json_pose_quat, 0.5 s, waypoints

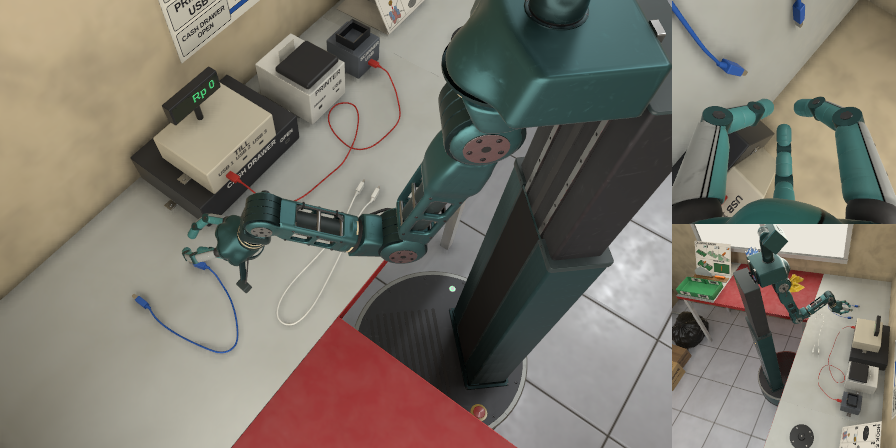R 576 -76 909, 85 -24 -47, 46 -11 88, 27, tips 0 -22 152, 19 11 152, -19 11 152. Base. Camera 306 487 1918, -2 -50 -87, -100 9 -3
{"arm": {"position": [0.576, -0.076, 0.909], "rotation": [0.413, 0.678, 0.525, 0.306], "gripper": 0.027, "thumb": [0.000, -0.022, 0.152], "index": [0.019, 0.011, 0.152], "middle": [-0.019, 0.011, 0.152]}, "base": [0.000, 0.000, 0.000]}

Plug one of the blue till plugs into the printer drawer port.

{"arm": {"position": [0.574, -0.075, 0.905], "rotation": [0.459, 0.515, 0.706, 0.162], "gripper": 0.028, "middle": [-0.019, 0.011, 0.153]}}
